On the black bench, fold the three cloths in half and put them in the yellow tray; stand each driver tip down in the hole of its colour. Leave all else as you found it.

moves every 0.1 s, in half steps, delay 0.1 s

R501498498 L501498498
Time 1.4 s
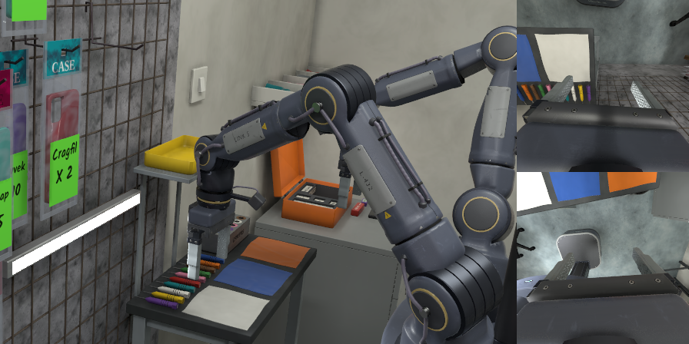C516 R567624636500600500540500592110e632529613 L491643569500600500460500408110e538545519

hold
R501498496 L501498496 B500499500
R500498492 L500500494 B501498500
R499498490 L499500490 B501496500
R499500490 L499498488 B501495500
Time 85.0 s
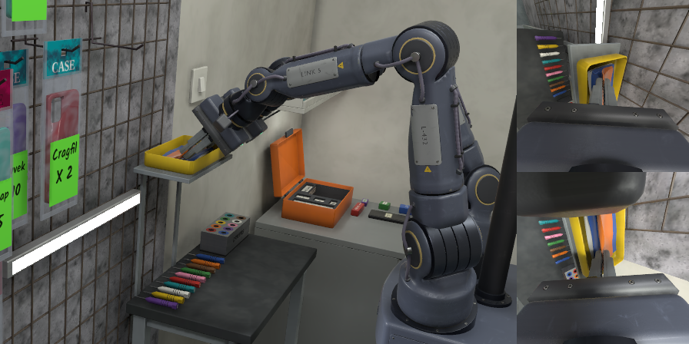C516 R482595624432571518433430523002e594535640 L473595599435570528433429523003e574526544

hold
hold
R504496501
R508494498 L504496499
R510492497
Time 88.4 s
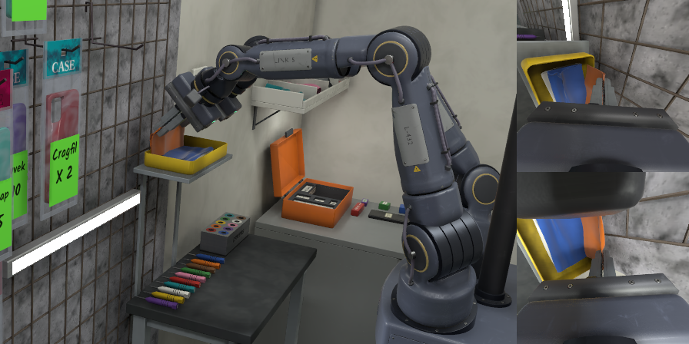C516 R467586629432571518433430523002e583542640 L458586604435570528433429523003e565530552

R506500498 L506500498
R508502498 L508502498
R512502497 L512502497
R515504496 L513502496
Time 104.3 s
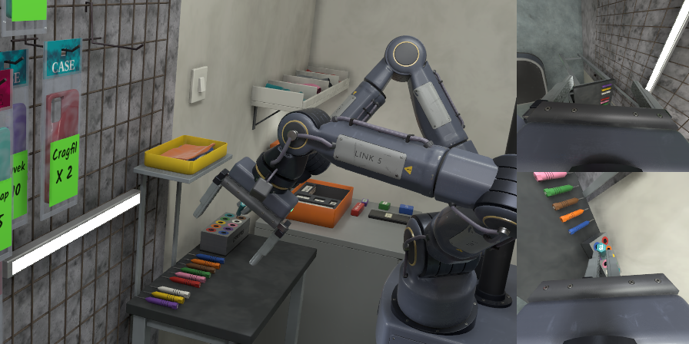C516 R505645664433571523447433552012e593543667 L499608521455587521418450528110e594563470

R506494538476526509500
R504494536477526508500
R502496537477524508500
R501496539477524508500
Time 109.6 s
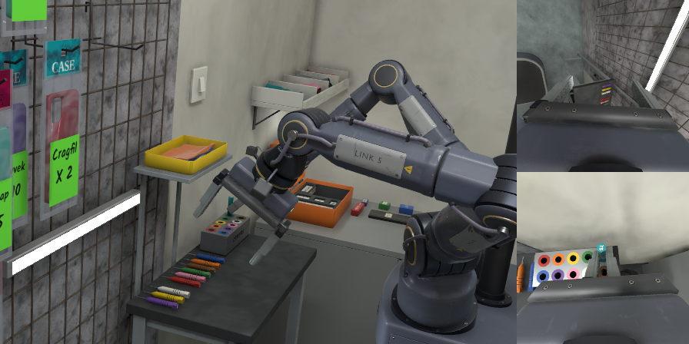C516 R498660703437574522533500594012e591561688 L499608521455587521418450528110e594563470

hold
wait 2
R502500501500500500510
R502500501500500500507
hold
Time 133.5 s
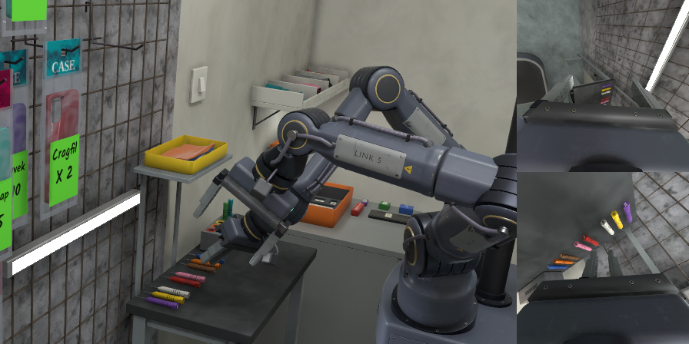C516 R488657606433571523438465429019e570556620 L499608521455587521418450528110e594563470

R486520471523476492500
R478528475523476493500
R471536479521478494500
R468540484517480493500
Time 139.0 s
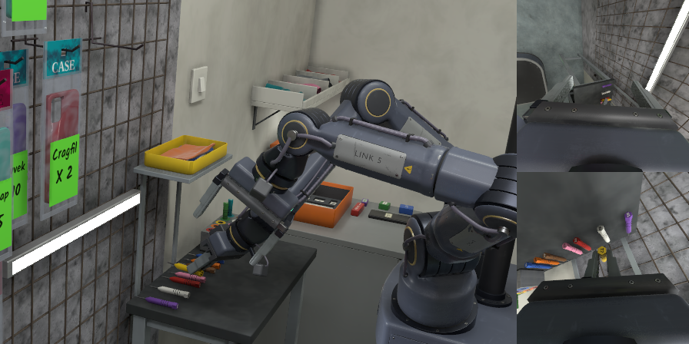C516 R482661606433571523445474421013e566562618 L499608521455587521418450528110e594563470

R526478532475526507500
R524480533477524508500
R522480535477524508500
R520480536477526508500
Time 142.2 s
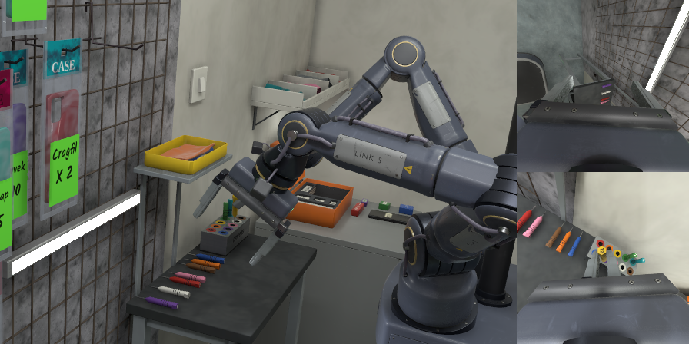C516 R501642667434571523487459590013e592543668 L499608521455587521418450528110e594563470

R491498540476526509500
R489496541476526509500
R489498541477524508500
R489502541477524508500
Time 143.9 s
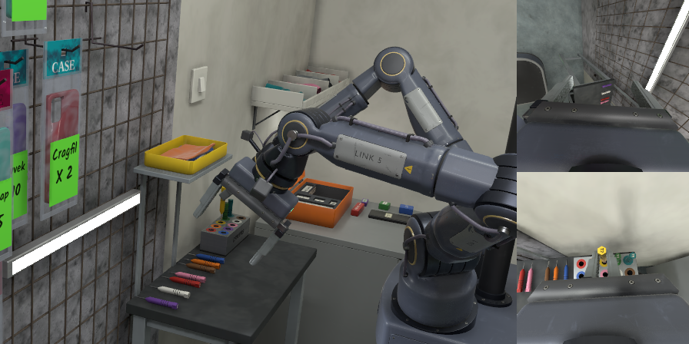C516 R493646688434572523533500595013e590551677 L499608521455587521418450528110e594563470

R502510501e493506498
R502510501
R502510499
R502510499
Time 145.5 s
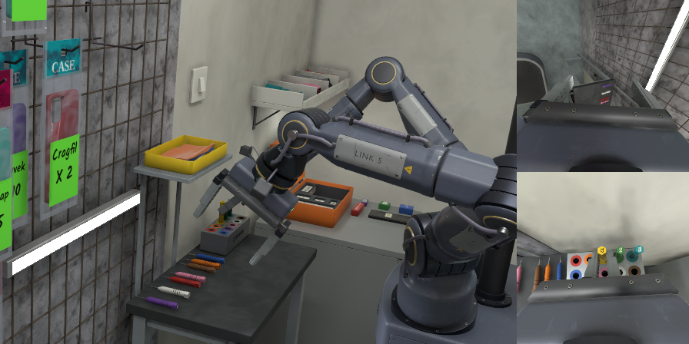C516 R493656688434572523533500595013e587558682 L499608521455587521418450528110e594563470

R502510499
R502508499
hold
R502500501
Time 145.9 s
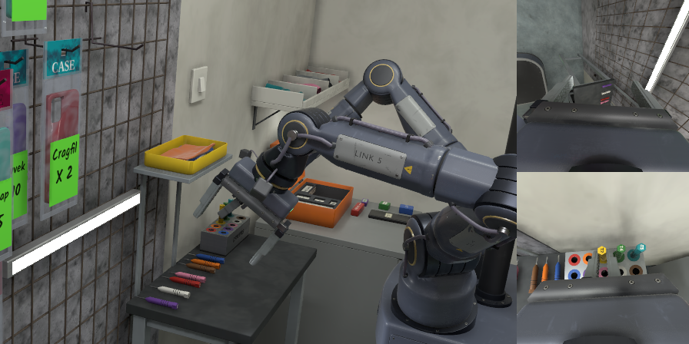C516 R493658688434572523533500595013e586560683 L499608521455587521418450528110e594563470

hold
hold
R502500499500500500506
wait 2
R502498501
hold
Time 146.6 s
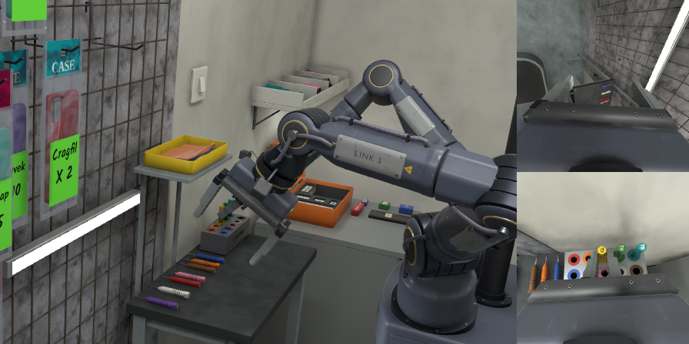C516 R493659688434572523533500595015e586560683 L499608521455587521418450528110e594563470

hold
R504496501
R506494498
R510490497
R515486496
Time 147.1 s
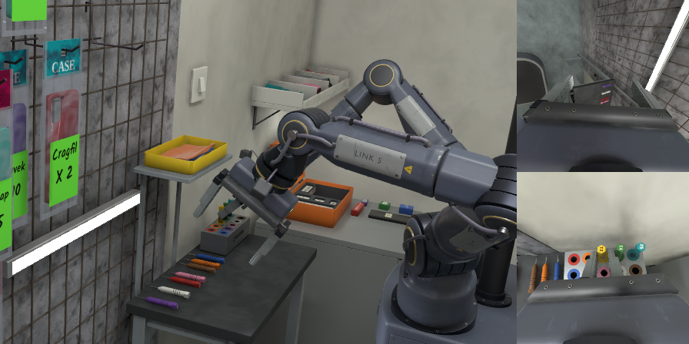C516 R493658688434572523533500595019e586560683 L499608521455587521418450528110e594563470

R519480495
R523478493
R519480493
hold
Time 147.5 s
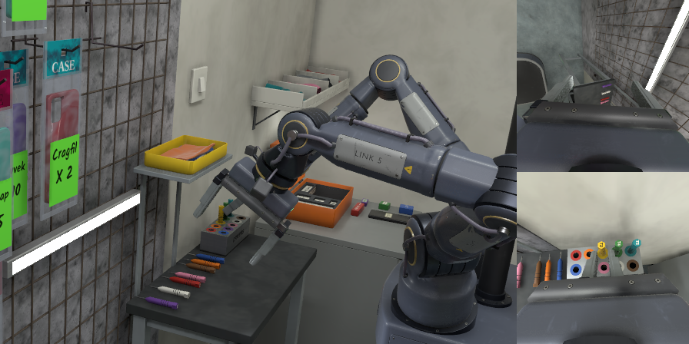C516 R497654687434572523533500595019e590556683 L499608521455587521418450528110e594563470

R504496499
hold
hold
R509496495504496499500
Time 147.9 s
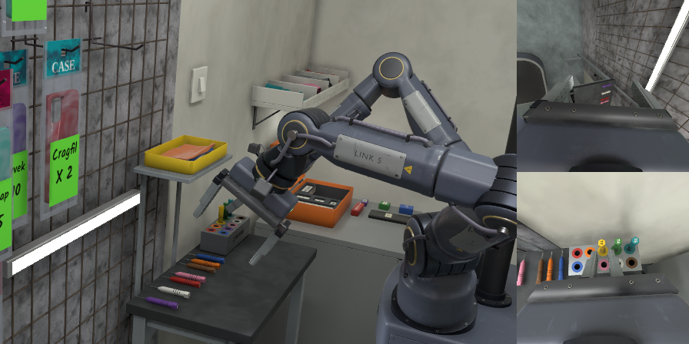C516 R498653686434572523533500595019e591555683 L499608521455587521418450528110e594563470

R520492488510492497500
R530486481513486496500
R537482477517480495500e520474488
R539482475521478494500e520472484
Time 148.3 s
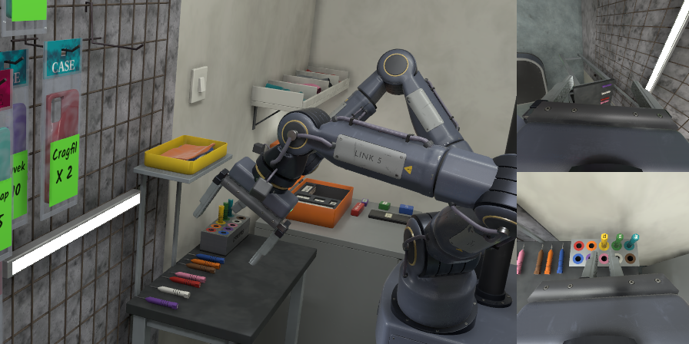C516 R501652684434572523527494596019e593553682 L499608521455587521418450528110e594563470

R536484473523476493500e518476484
R528488475523476493500e512480484
R517492481523476493500e503484482
R510496483523476492500
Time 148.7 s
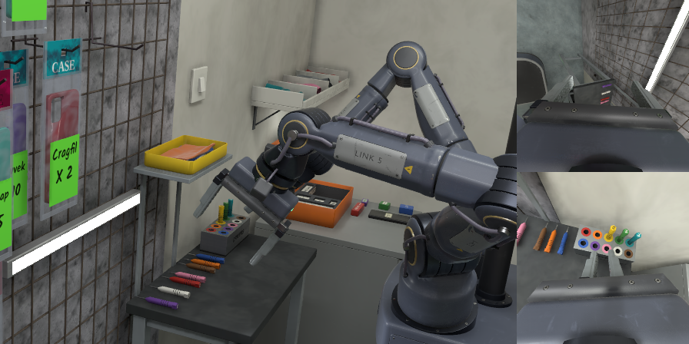C516 R509648678433571523509476597019e597547679 L499608521455587521418450528110e594563470

R506500484523476492500
R504500484523476492500
R504500484523476492500
R503498482523476492500
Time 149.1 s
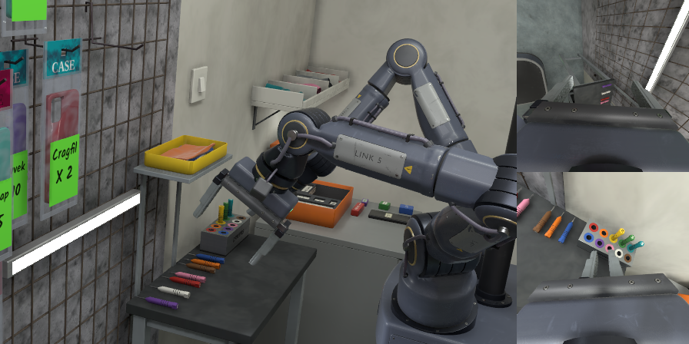C516 R510648675433571523489460591019e596545675 L499608521455587521418450528110e594563470

R503500482524474491500
R502500485523476492500
R502500485523476492500
R501500483523476492500
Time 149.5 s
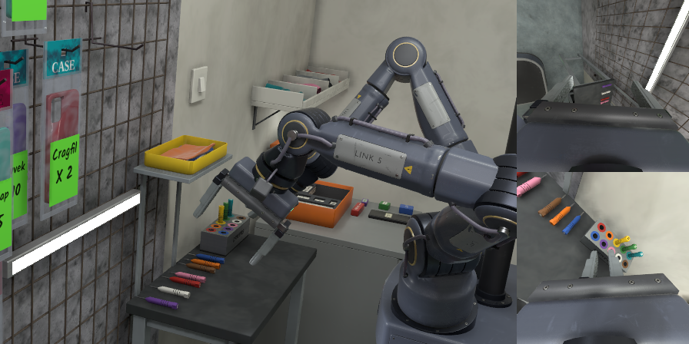C516 R510648671433571523468444577019e594544671 L499608521455587521418450528110e594563470

R500500484523476493500
R500500484523474493500
R500500485523476492500
R500500485523476492500e487492468
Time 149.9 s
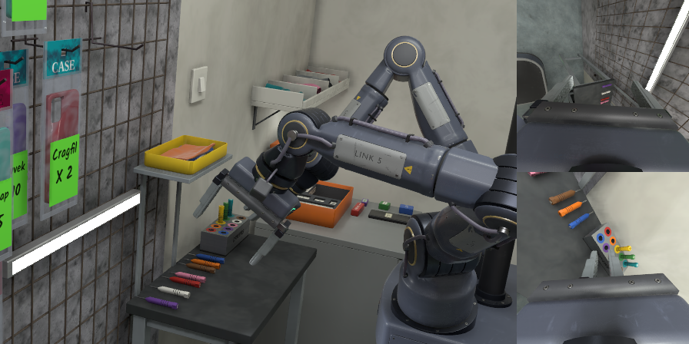C516 R510649667433570523453435560019e592543667 L499608521455587521418450528110e594563470

R498500486523476492500e487494468
R498500484524476491500
R498502484524476491500
R498502484523476492500
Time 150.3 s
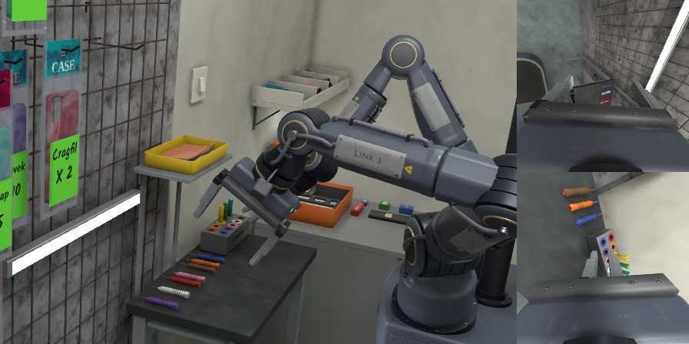C516 R509649663433571524438430535019e590542660 L499608521455587521418450528110e594563470

R498500484523474492500
R496500487523476493500
R496502487523476493500
R496502485523476492500
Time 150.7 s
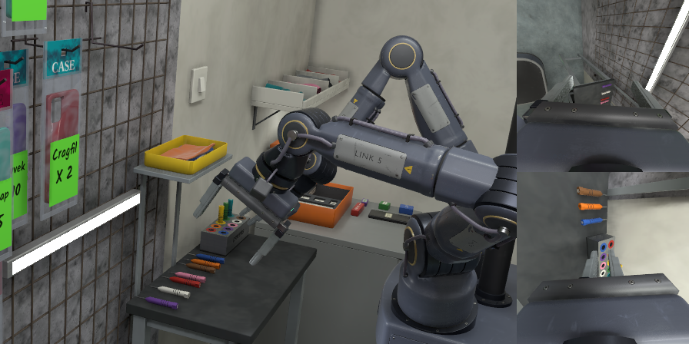C516 R508650660433570523430430510019e587541654 L499608521455587521418450528110e594563470

R498502484523476492500
R498504484523476492500
R496506485523476492500e488502464
R496506485523476492500e487502462
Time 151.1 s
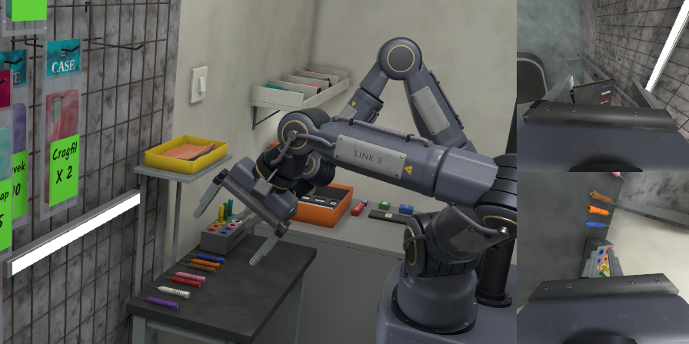C516 R507651656433571523426435485019e585541648 L499608521455587521418450528110e594563470

R496506485523474492500e488504464
R496508485523476492500e487506468
R495508483523476493500e487508468
R494508485523476493500e486508466
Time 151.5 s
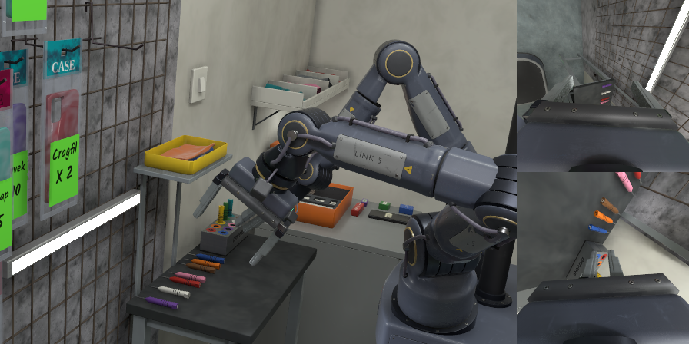C516 R505652653433571523427443463019e583542641 L499608521455587521418450528110e594563470

R494510485523476492500e487510468
R494512485524474491500e485510469
R496512485523476492500
R496514487523476492500
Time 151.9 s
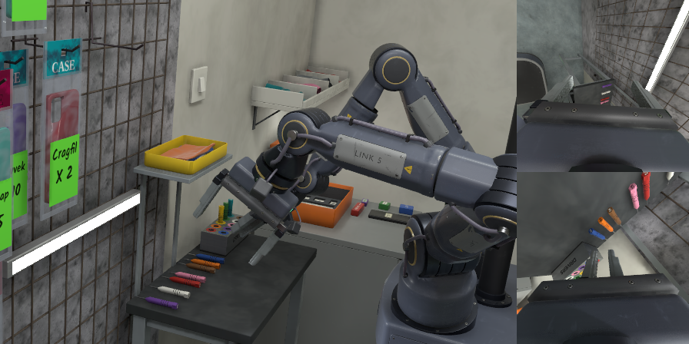C516 R503655649433571523434458437019e580544634 L499608521455587521418450528110e594563470

R494516485523476493500
R492516488523476493500
R492518488523476492500e485518483
R485528492523476492500
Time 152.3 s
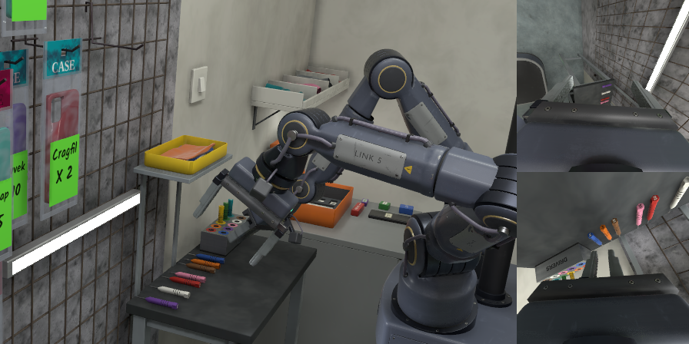C516 R502659646433570523445474420019e576547627 L499608521455587521418450528110e594563470

R476538494523476492500
R472542497519478493500e465540500
R473540499515482496500e467538507
R478530502512486497500e474532503
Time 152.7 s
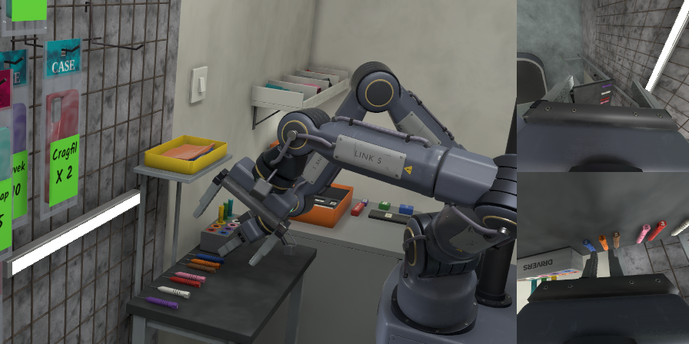C516 R496668644433571523459491409019e570555625 L499608521455587521418450528110e594563470

R485520500508492498500e484522502
R494510502504496499500e491512505
hold
hold
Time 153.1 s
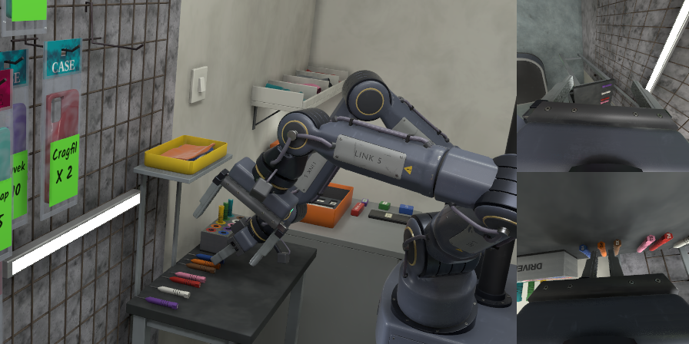C516 R493672645433571523464497407019e566560626 L499608521455587521418450528110e594563470

hold
R500500500500498500500
R499502502502496499500
R495506504504496499500
R491508505504496499500
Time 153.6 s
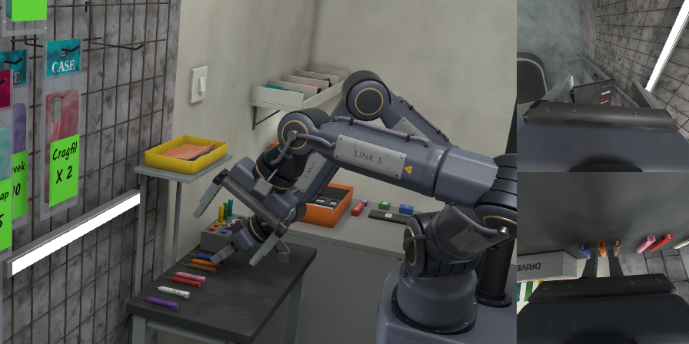C516 R492672645433571522466497406019e566560626 L499608521455587521418450528110e594563470

R489510505e491514511
R490512507502498499500e490514515
R493510506e492512508
R494504502500500500500
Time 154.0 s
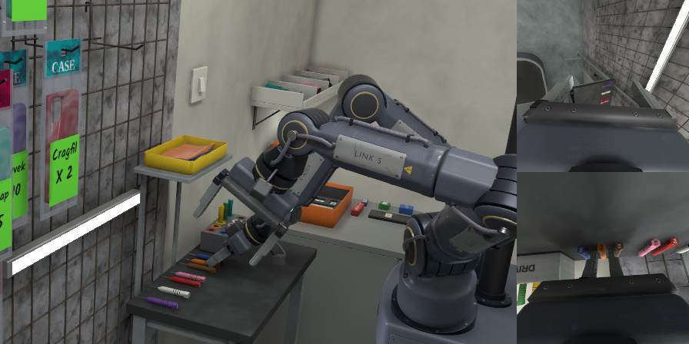C516 R490675646433571523468500405019e564563628 L499608521455587521418450528110e594563470

R498502501
R502500501
hold
hold
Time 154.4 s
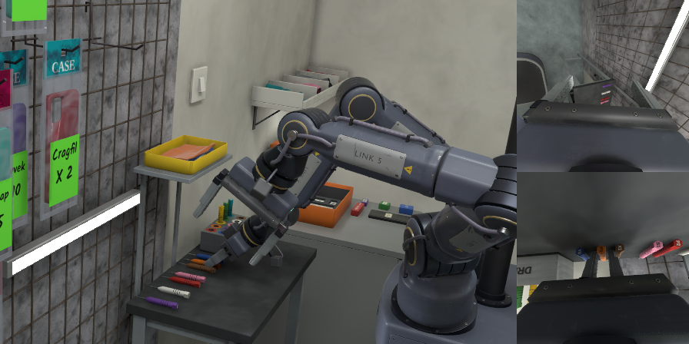C516 R489676646433571523468500405019e563564628 L499608521455587521418450528110e594563470

R502498501500500500497
hold
hold
hold
R502500499500500500497
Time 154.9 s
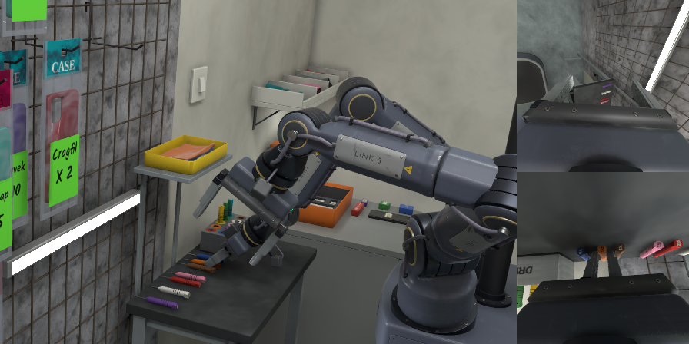C516 R489675646433571523468500405016e563564628 L499608521455587521418450528110e594563470

hold
R502498501500500500497
hold
R502498501498500501497
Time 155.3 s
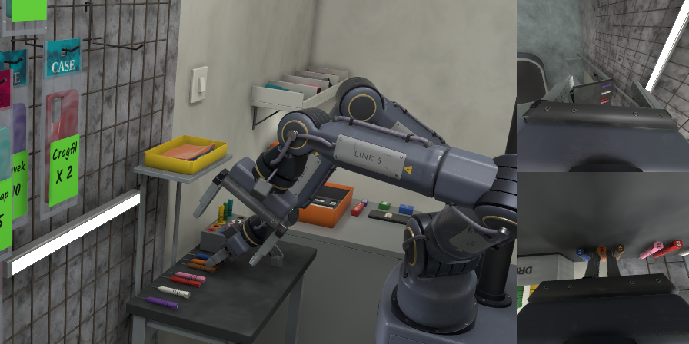C516 R489675646433571523468500405012e563564628 L499608521455587521418450528110e594563470

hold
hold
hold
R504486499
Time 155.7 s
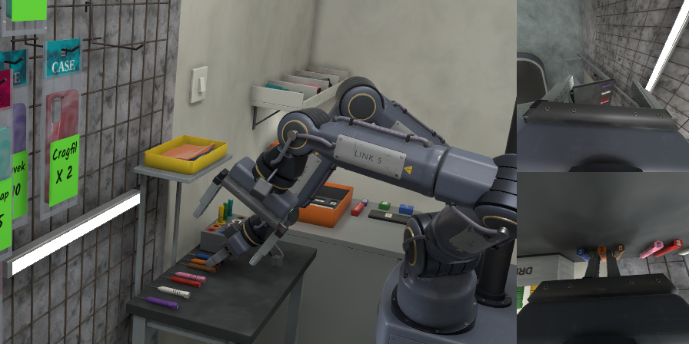C516 R489676646433571522468499405012e563564629 L499608521455587521418450528110e594563470

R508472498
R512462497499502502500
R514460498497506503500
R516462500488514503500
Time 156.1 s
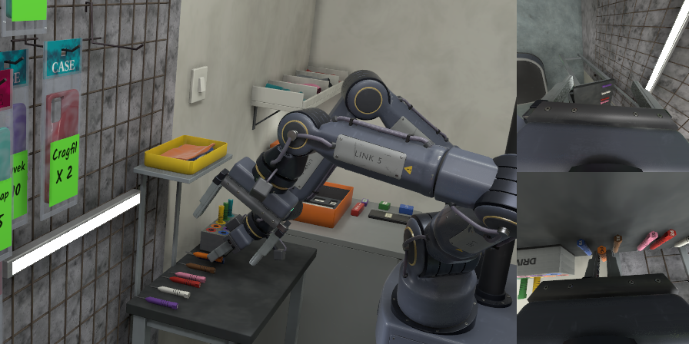C516 R490671645433571522467499405012e566560628 L499608521455587521418450528110e594563470

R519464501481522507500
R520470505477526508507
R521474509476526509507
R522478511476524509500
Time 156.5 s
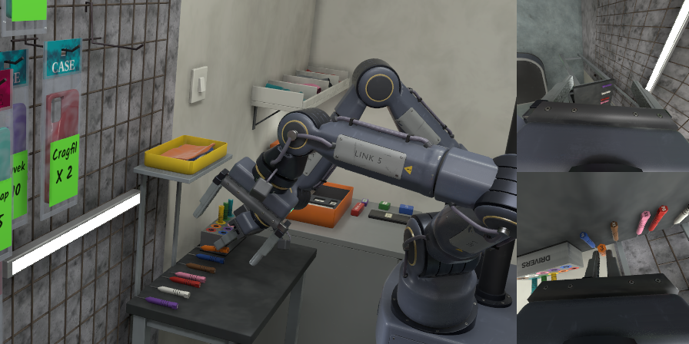C516 R494663646433571523454486412012e571553629 L499608521455587521418450528110e594563470

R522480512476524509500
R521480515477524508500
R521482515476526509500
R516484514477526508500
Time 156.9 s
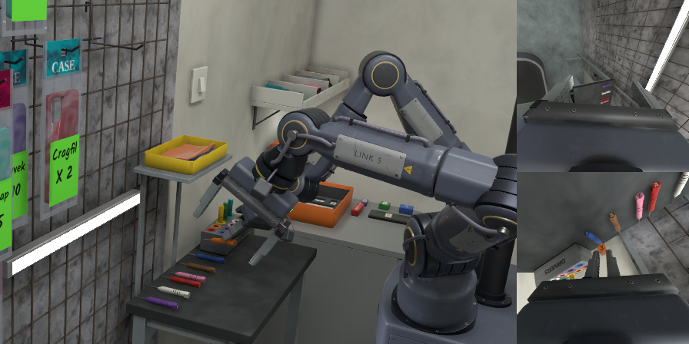C516 R498659648433571523440467427012e575549638 L499608521455587521418450528110e594563470

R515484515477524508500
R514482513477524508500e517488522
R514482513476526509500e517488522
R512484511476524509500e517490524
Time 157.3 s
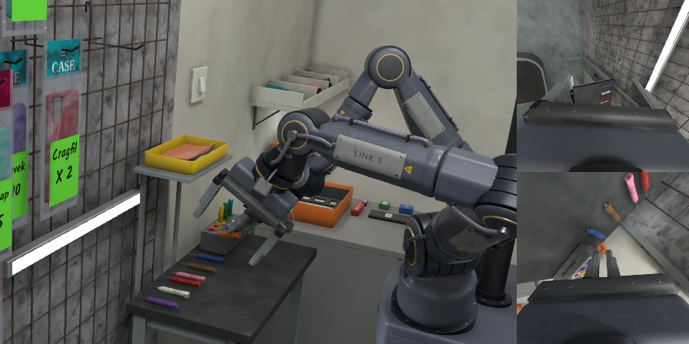C516 R501655651433571523431452446012e579546644 L499608521455587521418450528110e594563470

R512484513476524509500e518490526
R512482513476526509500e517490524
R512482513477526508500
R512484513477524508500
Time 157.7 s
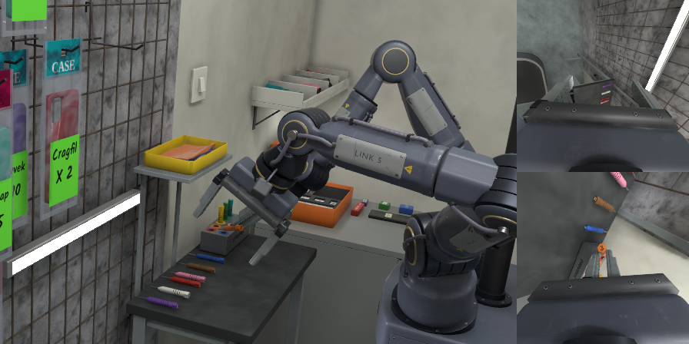C516 R503652654433571523426439470012e582544650 L499608521455587521418450528110e594563470

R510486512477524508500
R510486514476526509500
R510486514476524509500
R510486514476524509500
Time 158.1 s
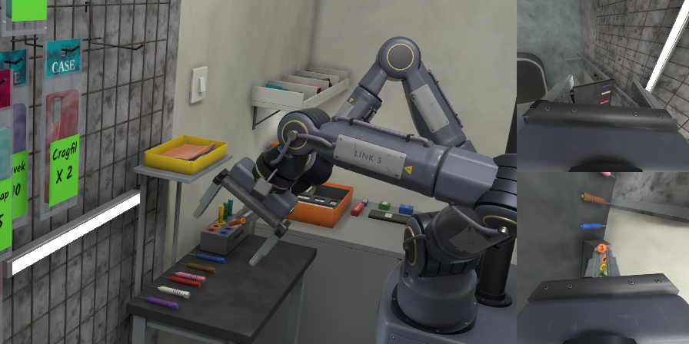C516 R505649657433571523427431499012e586542655 L499608521455587521418450528110e594563470

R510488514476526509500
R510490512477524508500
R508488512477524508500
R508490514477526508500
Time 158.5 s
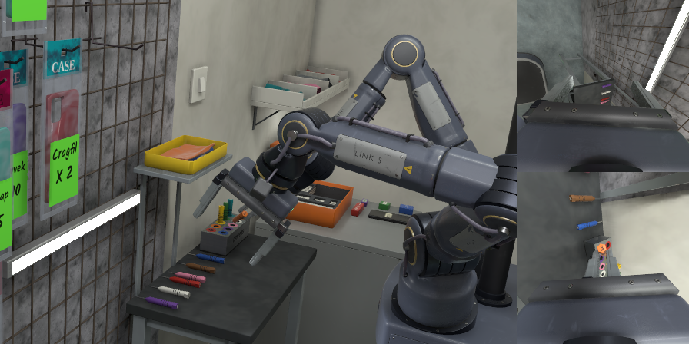C516 R507646659433571523433429522012e590542660 L499608521455587521418450528110e594563470

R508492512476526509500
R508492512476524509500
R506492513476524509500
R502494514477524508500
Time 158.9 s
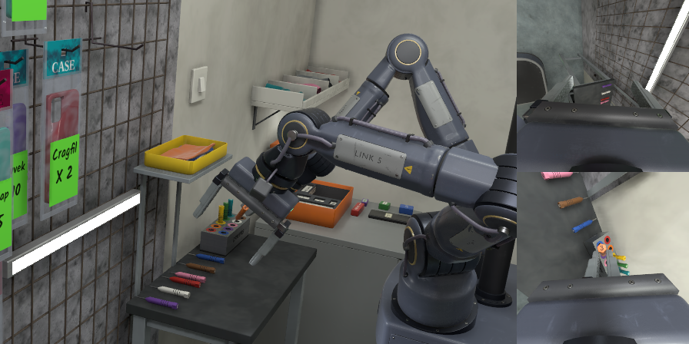C516 R508644662433571523446432550012e593541664 L499608521455587521418450528110e594563470

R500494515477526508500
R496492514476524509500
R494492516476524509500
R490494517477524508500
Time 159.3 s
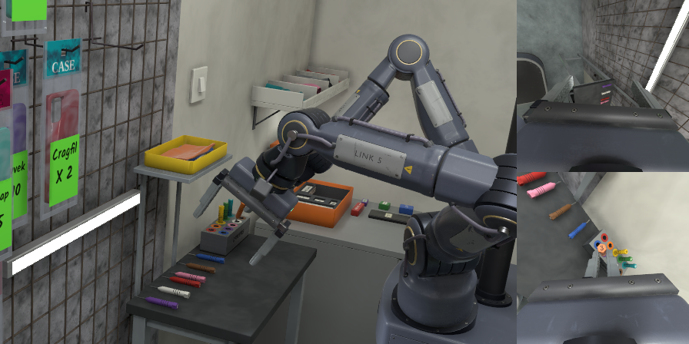C516 R507644665433571523459439568012e594542668 L499608521455587521418450528110e594563470

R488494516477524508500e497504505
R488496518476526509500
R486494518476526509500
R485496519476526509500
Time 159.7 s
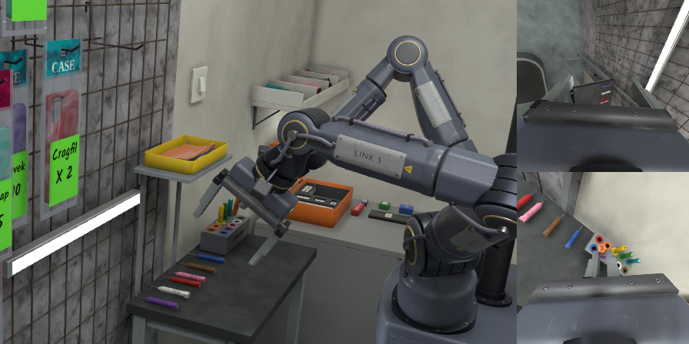C516 R504643669433571523480453586012e594543670 L499608521455587521418450528110e594563470

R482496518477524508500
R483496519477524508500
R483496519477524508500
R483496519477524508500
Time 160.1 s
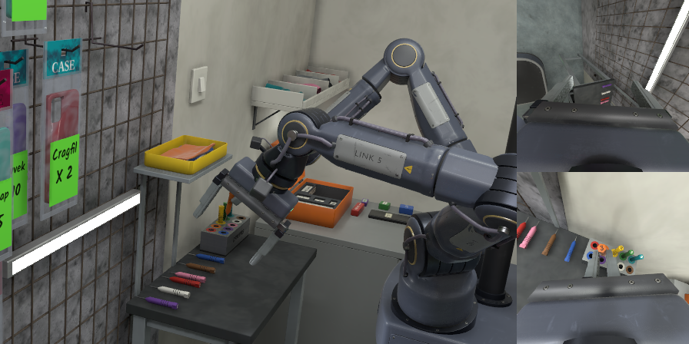C516 R499642673433571523499469595012e593545673 L499608521455587521418450528110e594563470

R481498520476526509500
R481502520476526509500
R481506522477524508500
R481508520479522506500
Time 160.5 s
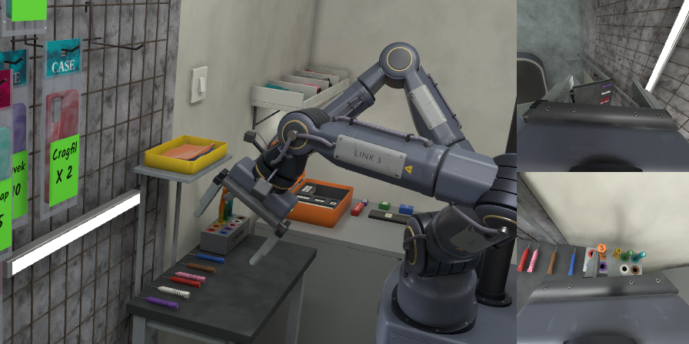C516 R495642677433571523520487597012e592548675 L499608521455587521418450528110e594563470

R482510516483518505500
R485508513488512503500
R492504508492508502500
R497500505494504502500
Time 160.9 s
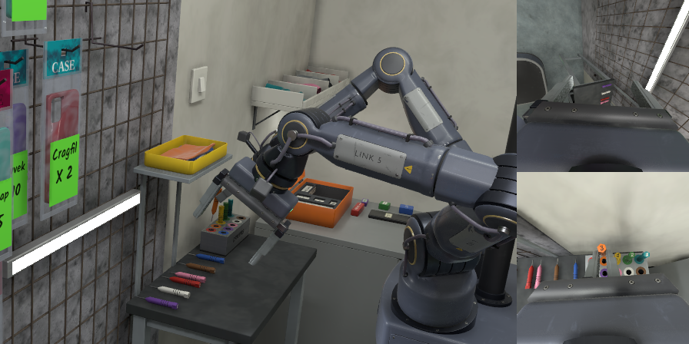C516 R491645680434572523531499595012e589552677 L499608521455587521418450528110e594563470

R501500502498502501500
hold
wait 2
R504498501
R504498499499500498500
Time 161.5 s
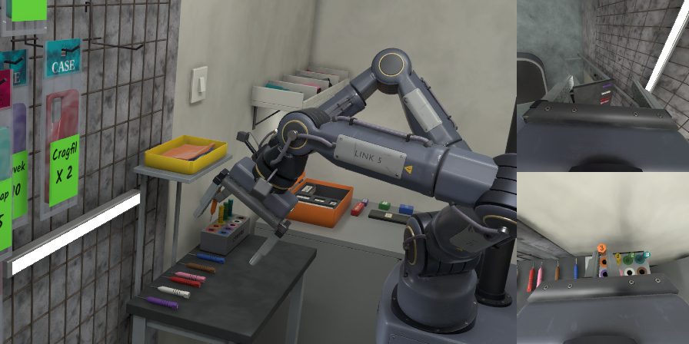C516 R490645680434572523533500594012e588552677 L499608521455587521418450528110e594563470

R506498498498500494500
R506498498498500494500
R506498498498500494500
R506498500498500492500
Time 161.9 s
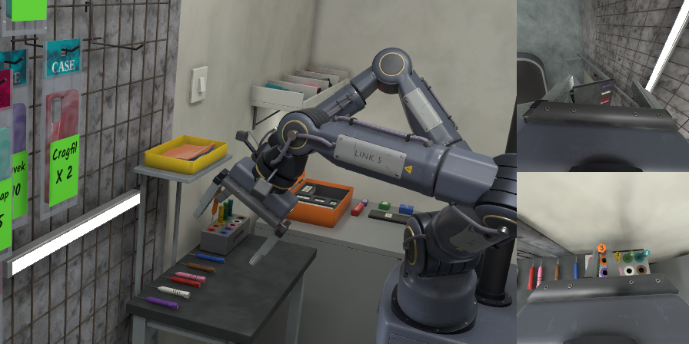C516 R491645680437574522533500594012e588552677 L499608521455587521418450528110e594563470

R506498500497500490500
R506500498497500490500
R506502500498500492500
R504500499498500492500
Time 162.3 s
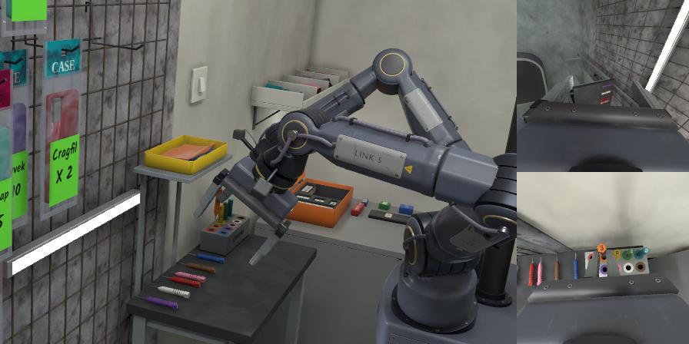C516 R492645680441578521533499594012e589553678 L499608521455587521418450528110e594563470

R504504499
R502508499
R502510501
R502508501
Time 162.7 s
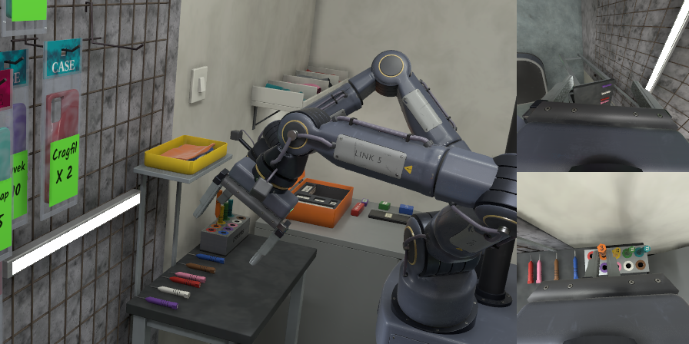C516 R492646680445581520533499594012e588554679 L499608521455587521418450528110e594563470

R502508499
R502510499
R502510501
R502508501
